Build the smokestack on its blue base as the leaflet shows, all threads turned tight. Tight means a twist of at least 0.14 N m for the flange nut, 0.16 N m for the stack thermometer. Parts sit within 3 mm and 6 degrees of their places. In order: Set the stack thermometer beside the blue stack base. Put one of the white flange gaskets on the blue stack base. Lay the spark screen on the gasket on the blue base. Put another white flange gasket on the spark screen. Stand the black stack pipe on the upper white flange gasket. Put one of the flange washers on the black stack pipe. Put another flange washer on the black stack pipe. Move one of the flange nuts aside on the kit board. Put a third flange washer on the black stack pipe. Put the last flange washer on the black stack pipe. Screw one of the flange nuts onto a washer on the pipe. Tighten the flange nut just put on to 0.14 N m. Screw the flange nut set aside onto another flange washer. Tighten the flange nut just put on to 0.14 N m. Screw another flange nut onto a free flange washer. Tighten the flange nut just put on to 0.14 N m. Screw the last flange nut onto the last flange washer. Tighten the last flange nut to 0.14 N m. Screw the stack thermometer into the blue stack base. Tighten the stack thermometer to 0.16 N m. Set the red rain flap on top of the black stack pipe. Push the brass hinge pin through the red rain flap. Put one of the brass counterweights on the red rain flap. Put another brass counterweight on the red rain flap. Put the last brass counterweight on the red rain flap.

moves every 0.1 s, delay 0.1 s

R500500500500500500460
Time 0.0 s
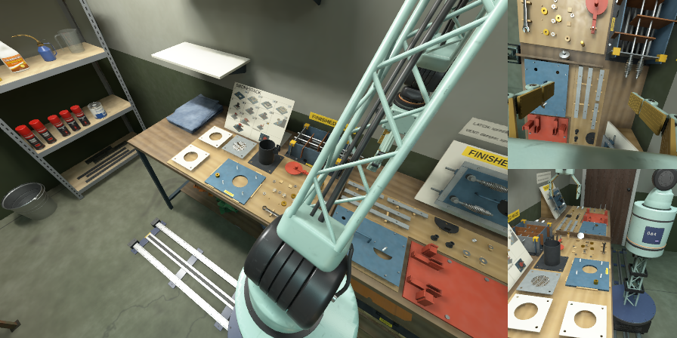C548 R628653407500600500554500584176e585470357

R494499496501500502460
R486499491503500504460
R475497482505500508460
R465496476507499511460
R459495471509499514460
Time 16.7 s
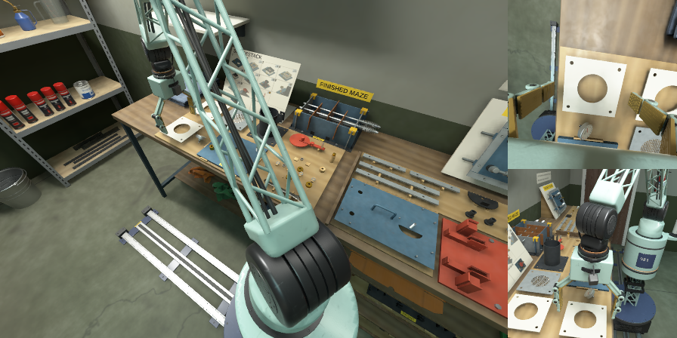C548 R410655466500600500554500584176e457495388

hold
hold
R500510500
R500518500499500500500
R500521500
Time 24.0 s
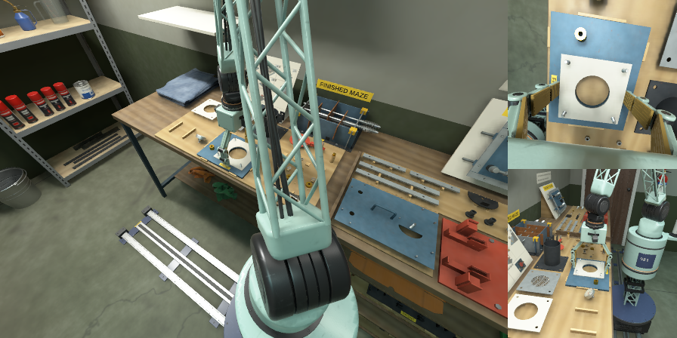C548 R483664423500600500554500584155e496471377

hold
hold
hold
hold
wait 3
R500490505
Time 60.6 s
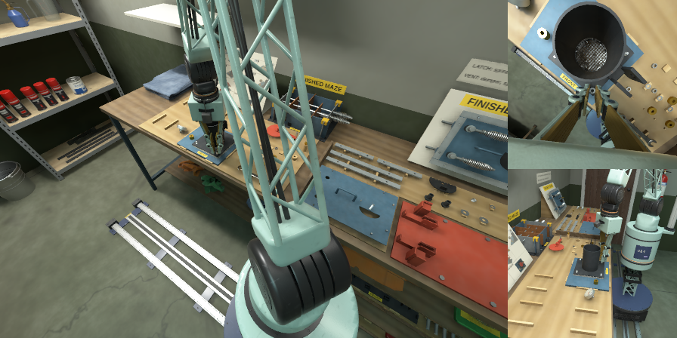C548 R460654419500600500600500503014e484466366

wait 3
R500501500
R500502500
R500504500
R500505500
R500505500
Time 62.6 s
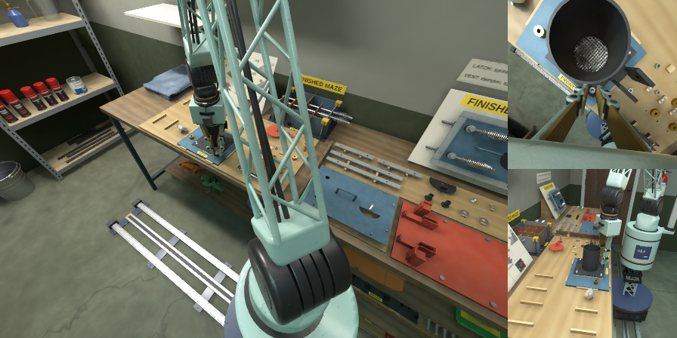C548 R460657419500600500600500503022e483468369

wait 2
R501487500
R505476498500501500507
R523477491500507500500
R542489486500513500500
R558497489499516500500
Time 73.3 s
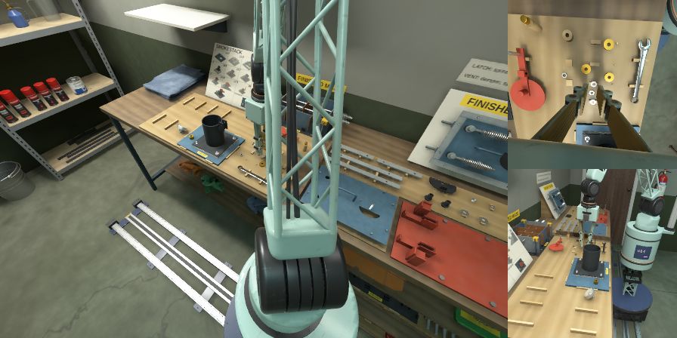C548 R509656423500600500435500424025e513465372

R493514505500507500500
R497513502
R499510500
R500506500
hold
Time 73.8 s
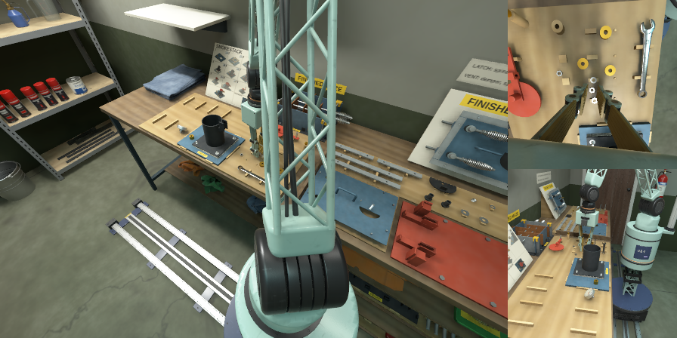C548 R507662424500600500430500428025e512469378

hold
R500500499500500500475
hold
hold
hold
hold
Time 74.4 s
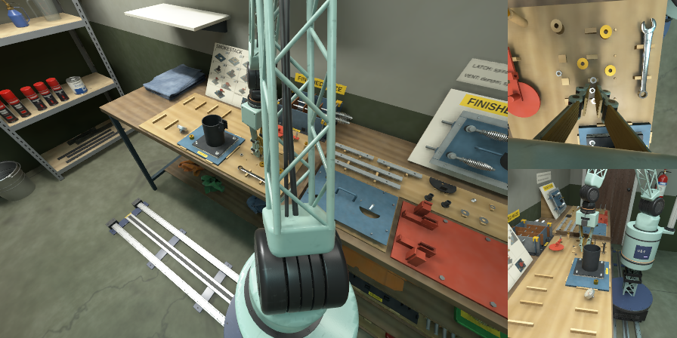C548 R507662424500600500430500428013e512469378

hold
hold
hold
R498490498
R495482493
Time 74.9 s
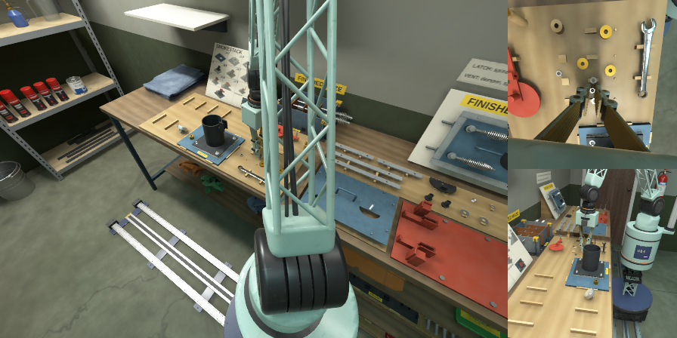C548 R507662424500600500430500428012e512468377

R488486479
R482500471
R485510476
R492512488
R498511497
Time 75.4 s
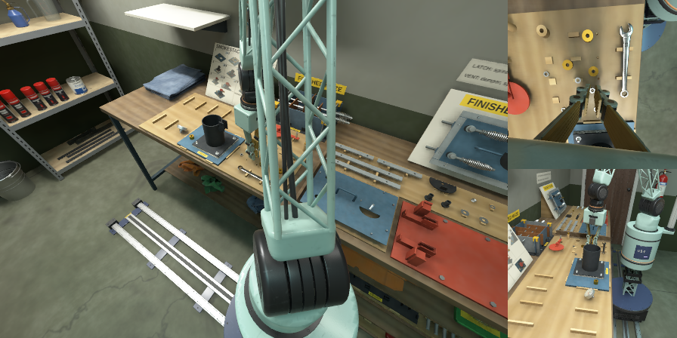C548 R501659414501600501430501428012e507465372

R500506500
R501502501
hold
R500500500
hold
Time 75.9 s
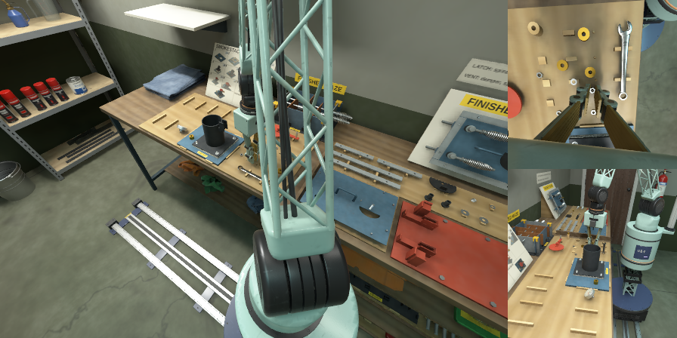C548 R500662414500600500430500428012e507467374

R500500500500500500511
hold
hold
hold
hold
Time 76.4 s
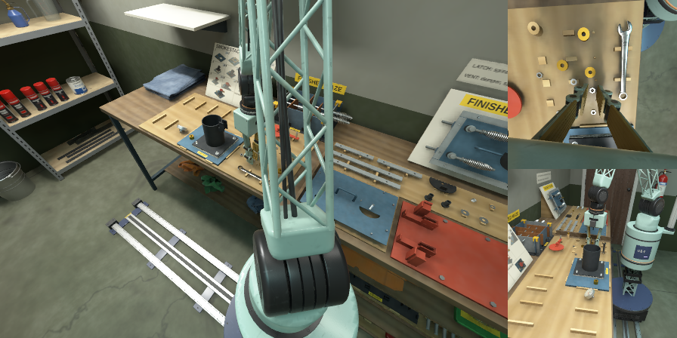C548 R500662414500600500430500428023e507467374

hold
R500490503
R501482506500498500505
R501483506500488500500
R501492506500475500500
R501496507500467500500
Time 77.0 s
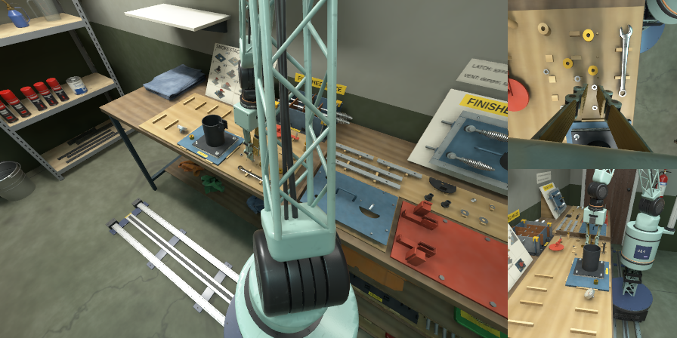C548 R501656416500600500439500421028e508464369

R501495509500465500500
R501495511500464500500
R502495512500464500500
R502495512500464500500
R502495513500464500500
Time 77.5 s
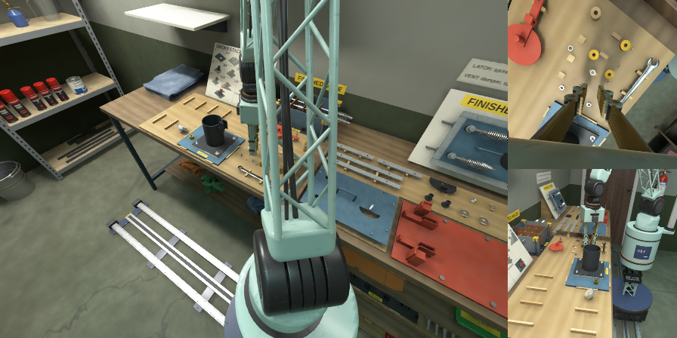C548 R501654421500600500499500400028e509464370

R501495512501464500500
R502495512501464500500
R501495511500464500500
R501496510500465500500
R501498508501467500500
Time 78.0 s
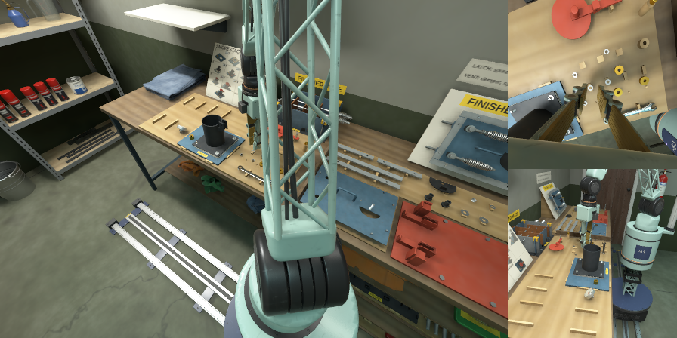C548 R502651427500600499561500421028e510464370

R501500506501471500500
R501504505500483500500
R501507505500494500500
R501508504
hold
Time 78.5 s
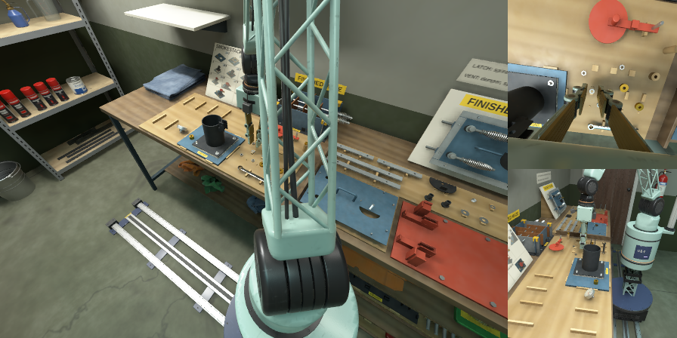C548 R502653430500600500584500446028e510466373

R500502501
hold
hold
hold
hold
hold
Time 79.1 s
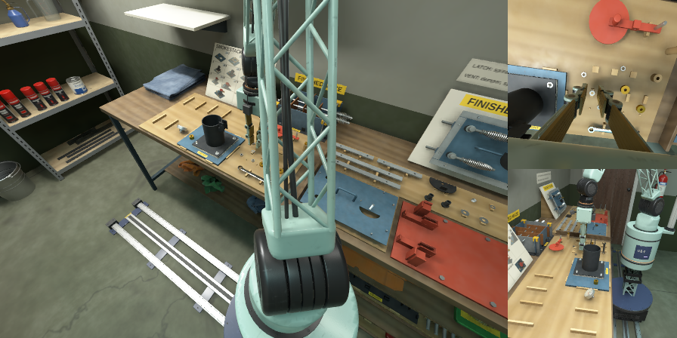C548 R503653431500600500584500446028e510466374

R496507493
R493515487
R494519489
R497516496
R499510499
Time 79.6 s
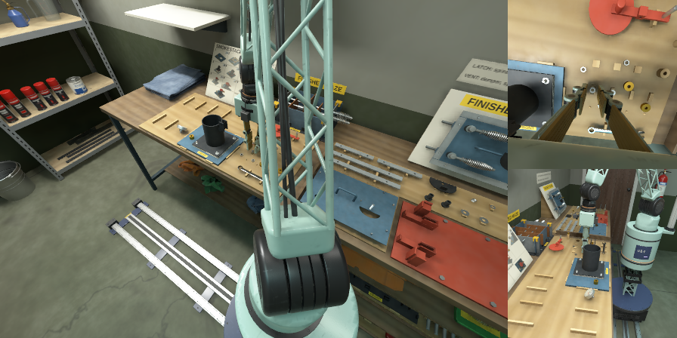C548 R501659427500600500584500445028e508468376

hold
hold
R500500500500500500472
R500500500
hold
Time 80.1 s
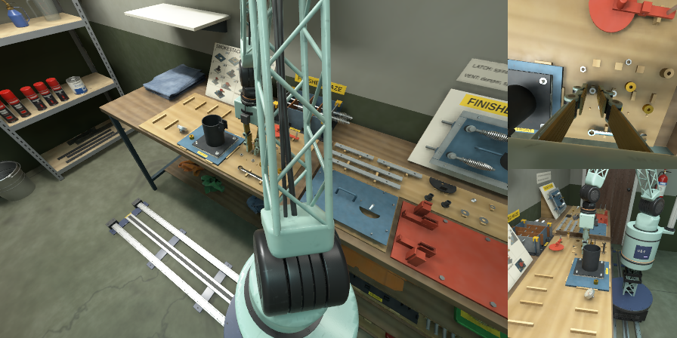C548 R500661427500600500584500445023e508469378

hold
hold
hold
hold
hold
R499486500
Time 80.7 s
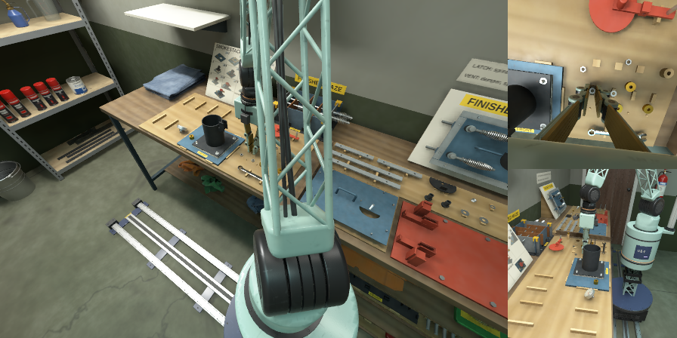C548 R500661427500600500584500445014e508469378

R494474497
R476470488500501500500
R456479481
R443489475499502500500
R439496474499502501500
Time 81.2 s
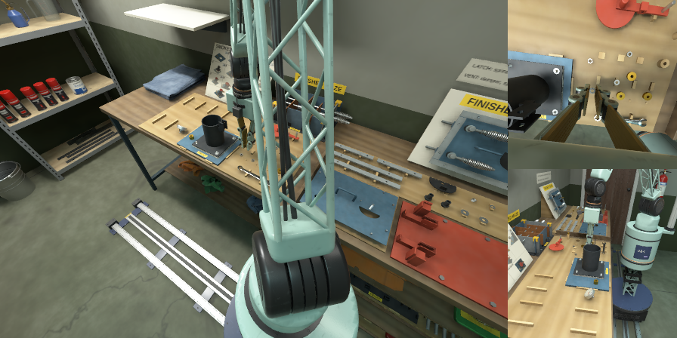C548 R488650422501600501583500444014e499462364

R436501477499502502500
R434501482499502502500
R433501492498502502500
R434501503498502503500
R439501520499502503500
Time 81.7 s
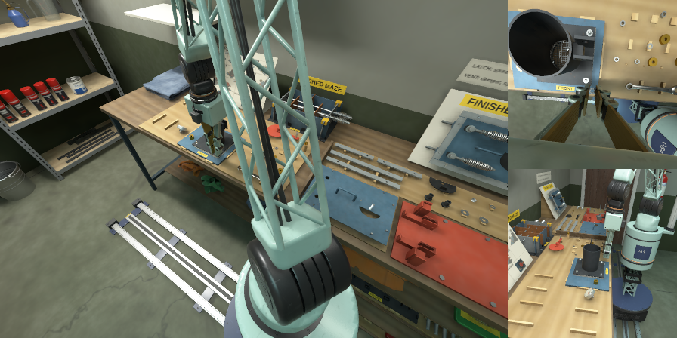C548 R455649413503600501581498441014e479464360

R447501535500503503500
R464502549500503503500
R480503555500502503500
R492507541
R497511521
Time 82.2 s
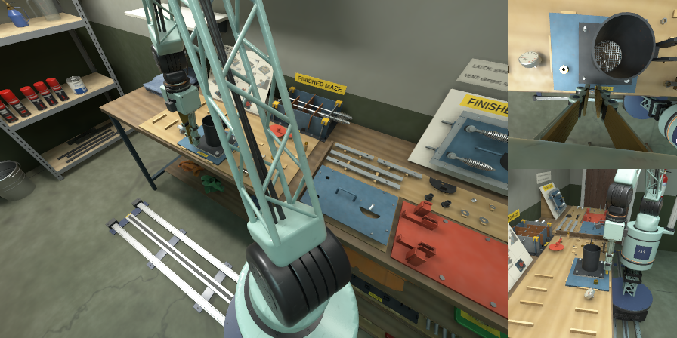C548 R435650433501600498578498438014e471474372

R499510508
R500506504
hold
hold
hold
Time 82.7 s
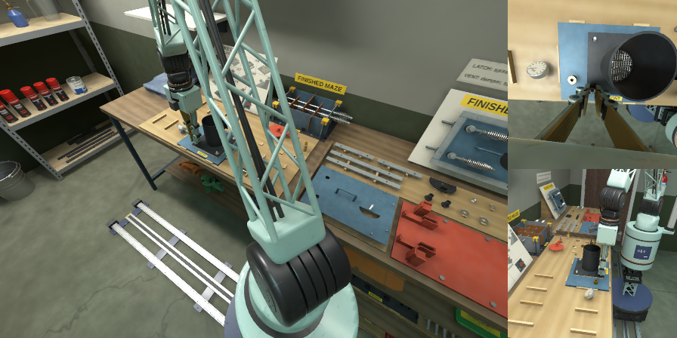C548 R434653436500600500578500438014e470476373

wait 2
R500501501
R501502501
R501504500
R501505500
R500506500
R500506500
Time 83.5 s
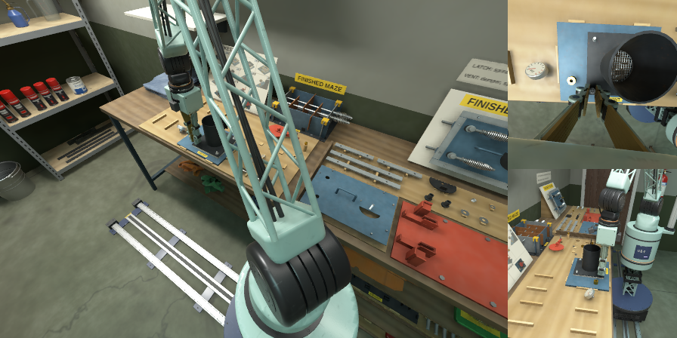C548 R435655437500600500578500438014e470477375

R500504500
R500502500
hold
hold
R500500500500501500510
R500500500500501500507
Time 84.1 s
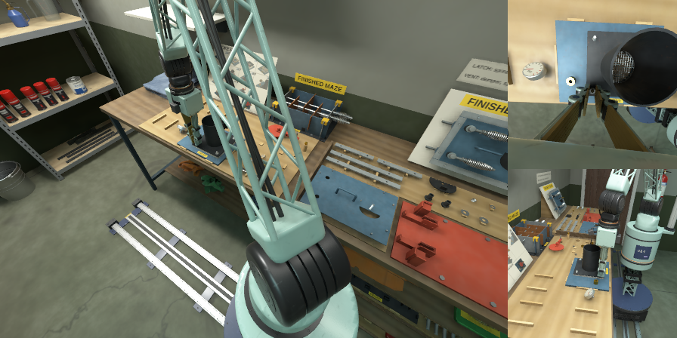C548 R435656437500600500578500437014e469477375

R500500500500500500500
hold
hold
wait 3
R500488497
R501477490500500500507
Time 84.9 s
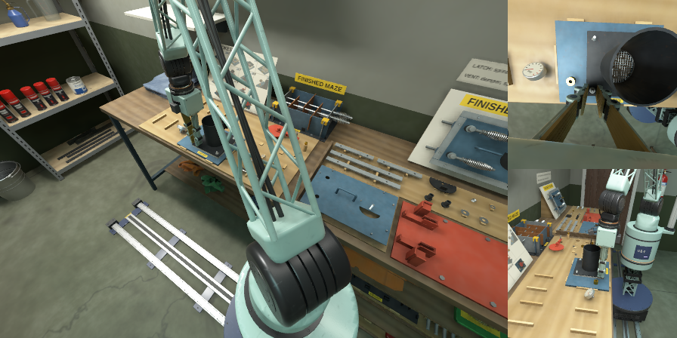C548 R435656437500600500578500437022e469477375

R505477470500499500500
R510487452500498500500
R525496447500498500500
R541498455499498500500
R555501472498498500500
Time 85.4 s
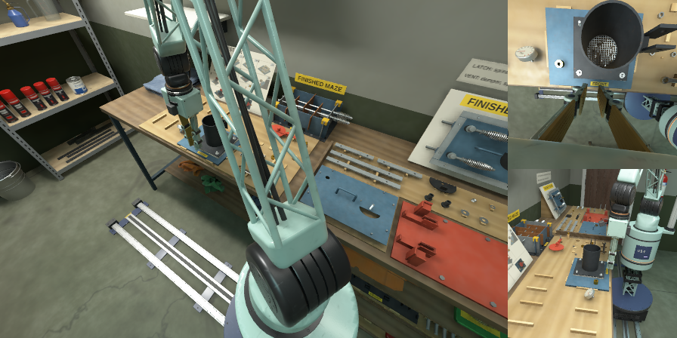C548 R442649418500600502579502439028e477464360

R562501486498498499500
R566501497
R567501503498498498500
R566500510
R565500514499498498500
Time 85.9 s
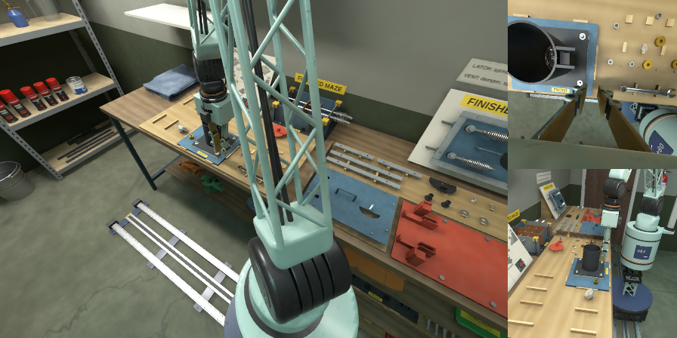C548 R474649413498600501582502442028e496460361

R565501516
R565502517500498497500
R563502516500498497500
R557503515
R539507510
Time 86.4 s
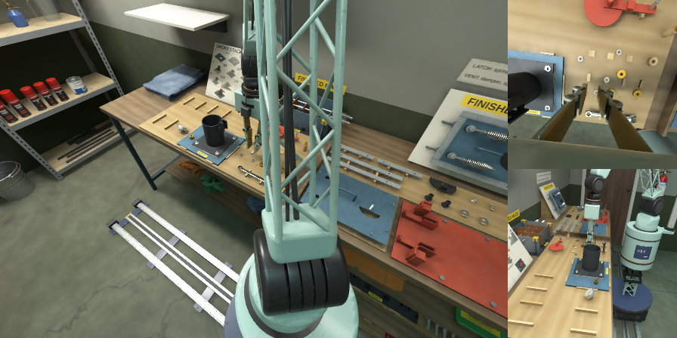C548 R507649421497600500584502445028e515461366

R518511505
R505510502
R503507501
hold
hold
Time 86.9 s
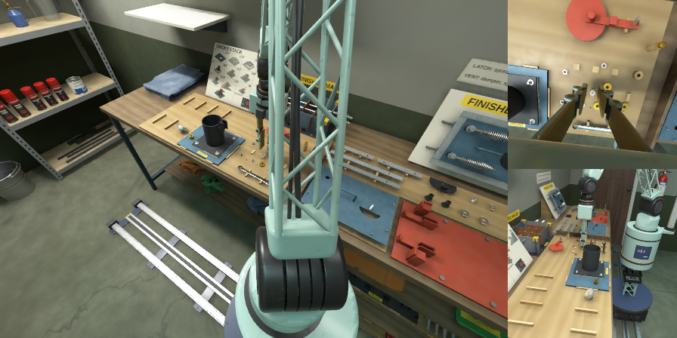C548 R514653423499600500584500445028e517463370

R500500501
hold
hold
R500500500500499500500
hold
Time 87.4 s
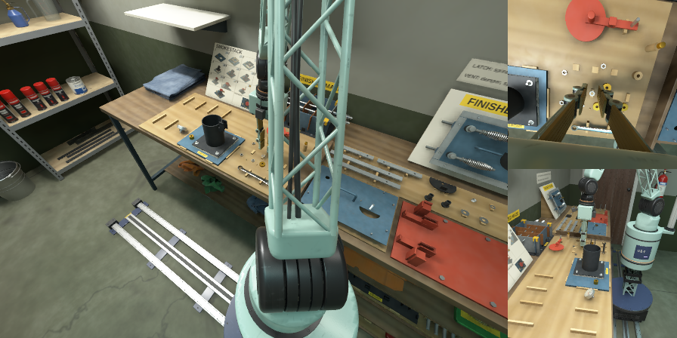C548 R514653424500600500584500445028e517464370

hold
R496508492
R492515486
R493519489
R498516495
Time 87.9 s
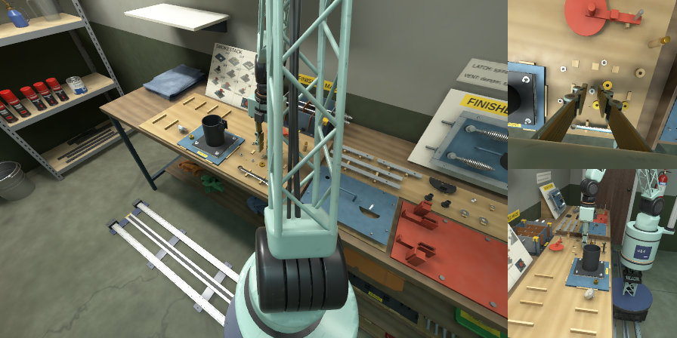C548 R512657420500600500584500446028e515465373

R500510499
hold
hold
R500500501500500500472
hold
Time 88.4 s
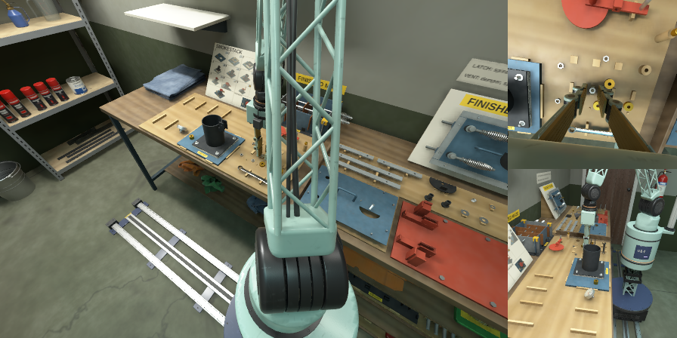C548 R512661419500600500584500446028e515467375

hold
hold
hold
hold
hold
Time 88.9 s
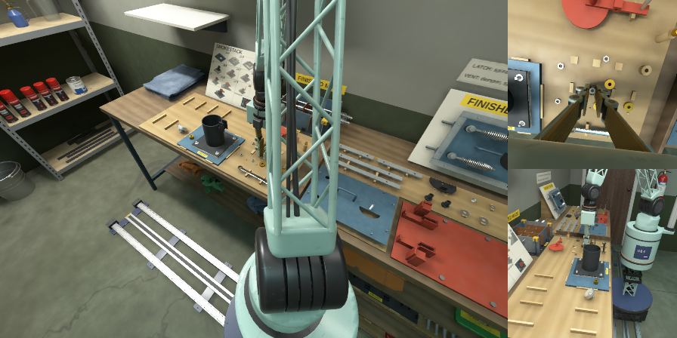C548 R512661420500600500584500446014e515467375

hold
R497491504
R492482510
R479482523500497500500
R468491537500494500500
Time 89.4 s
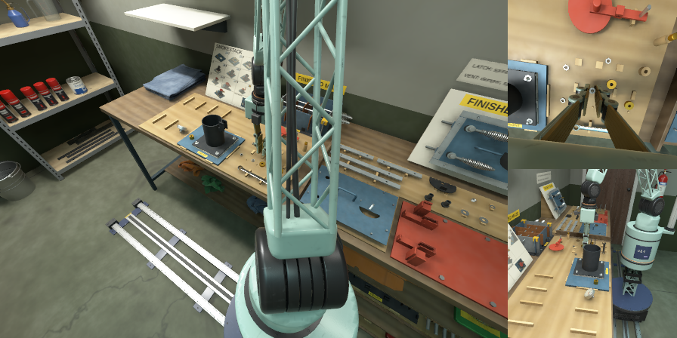C548 R508655424500600501585500447014e513465372

R461497546499493500500
R459497548500493501500
R458496547501493501500
R458496547502493502500
R458496547502493502500
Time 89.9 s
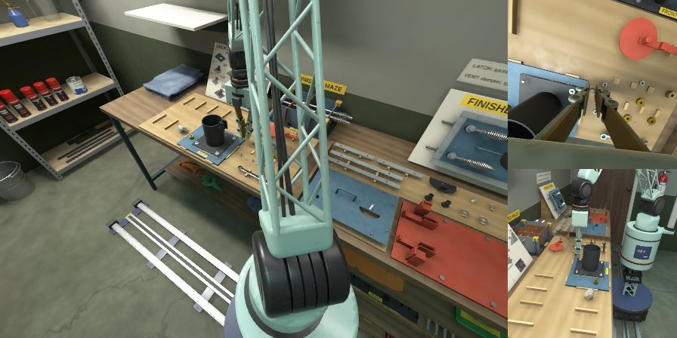C548 R489653446502600498590498457014e503471380

R457496545502493502500
R451496536502493501500
R446496524502493501500
R443497510502493501500
R448499501502494502500
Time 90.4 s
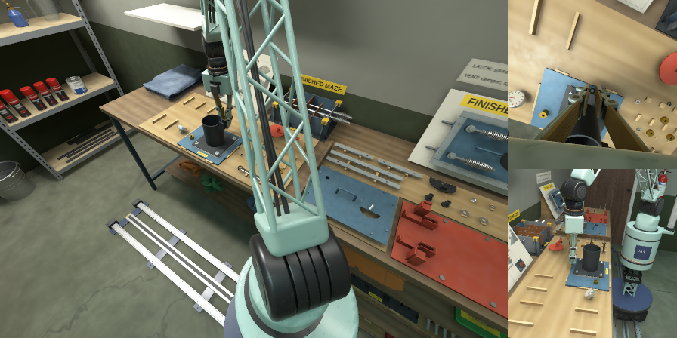C548 R461650463502600499595498469014e486481387

R465505497
R484509498501498502500
R495509499
R499505499
R500502500
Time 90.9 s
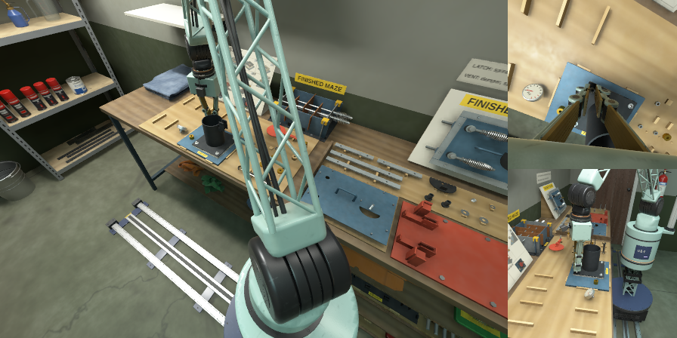C548 R451653463501600500596500473014e481483387

hold
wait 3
R500501500
R500502500
R501504500
R501505500
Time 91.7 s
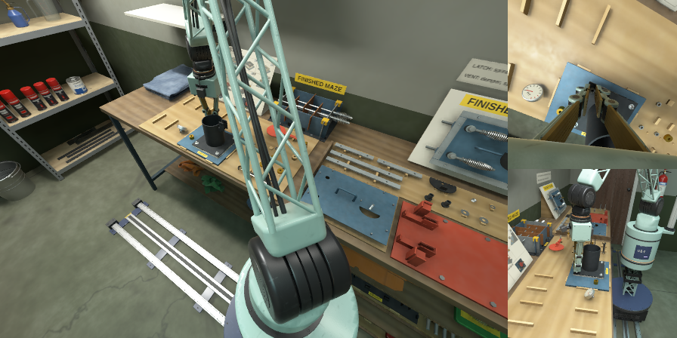C548 R451654463500600500596500473014e480483388

R500505500
R500500500
hold
hold
hold
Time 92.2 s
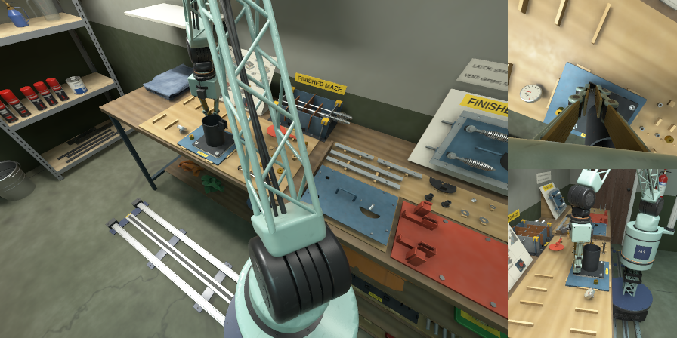C548 R452655463500600500596500473014e480484388

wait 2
R499500500
R499498500
R499497500
R500497500
R500498500
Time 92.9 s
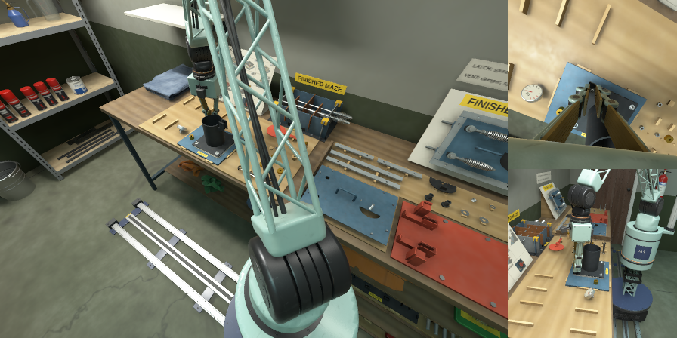C548 R451654463500600500596500473014e480483388

hold
hold
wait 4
R500501500
R500503501
R499505501
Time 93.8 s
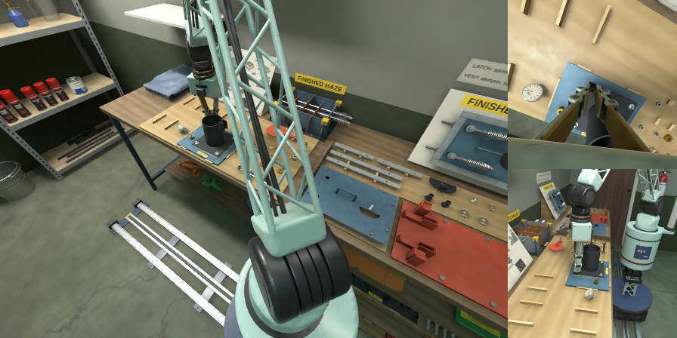C548 R451654463500600500596500473014e480483387

R500506500
R500506500
R500500500
hold
hold
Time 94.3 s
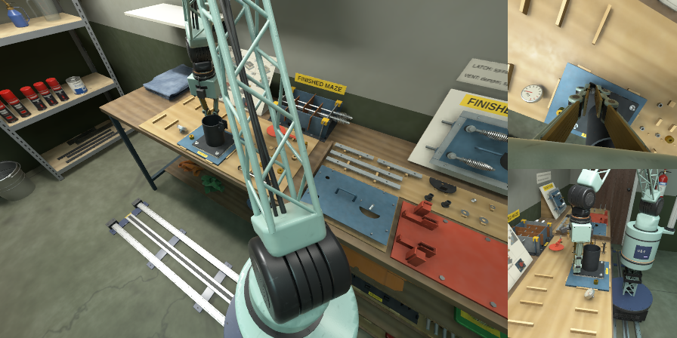C548 R451654463500600500596500473014e480484388

hold
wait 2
R500498499
R500497499
R500497499
R500498500
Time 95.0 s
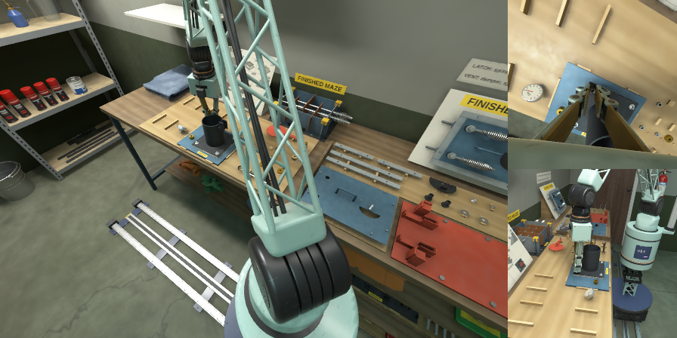C548 R451654463500600500596500473014e480483387

hold
hold
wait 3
R500501499
R501502499
R501503499
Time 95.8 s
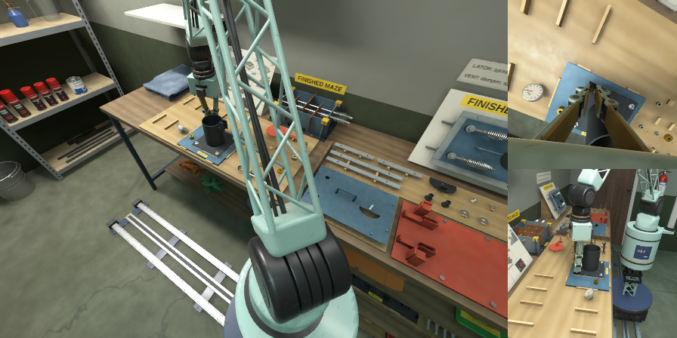C548 R451654462500600500596500473014e480483387

R501504499
R500505500
R500506500
R500505500
R500503500
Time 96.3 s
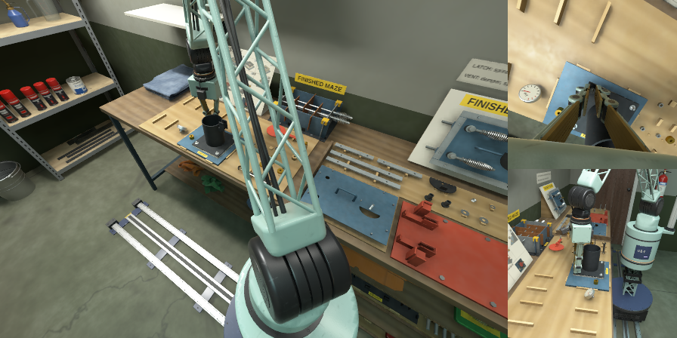C548 R451656462500600500596500473014e480484389

hold
hold
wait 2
R500500500500500500510
R500500500500500500507
hold
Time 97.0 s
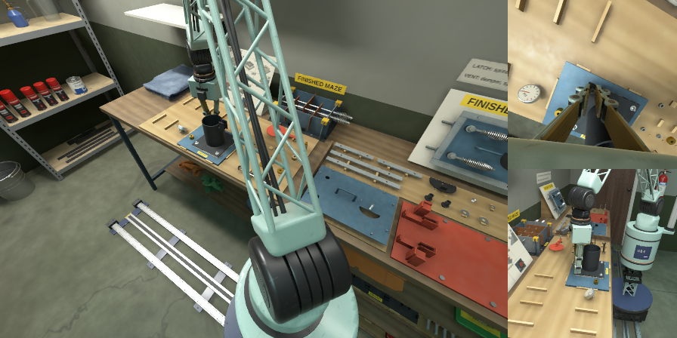C548 R451656462500600500596500473021e480484389

hold
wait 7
R501500499
hold
R500500500
hold
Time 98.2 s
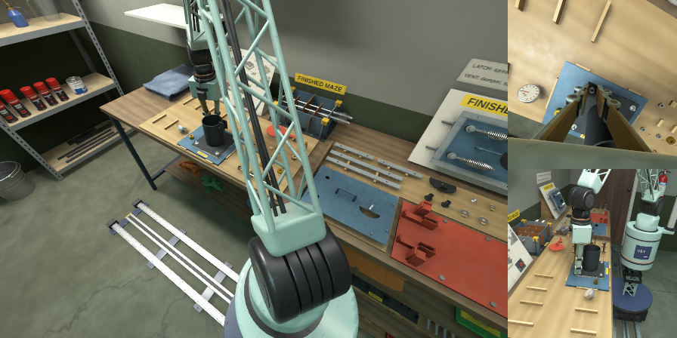C548 R452656462500600500596500473022e480484389

R500498500
R503488501
R507478503500498500503
R519479507500487500500
R530488510499474500500
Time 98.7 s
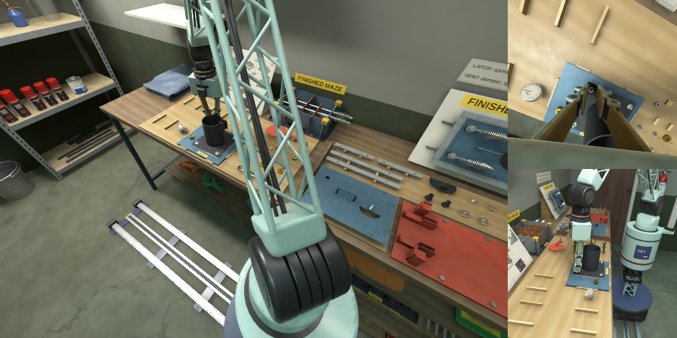C548 R454650463500600500597500476022e483481386

R539497509499467500500
R541499505500465500500
R539500492500464500500
R536501479500462499500
R531501468501462499500
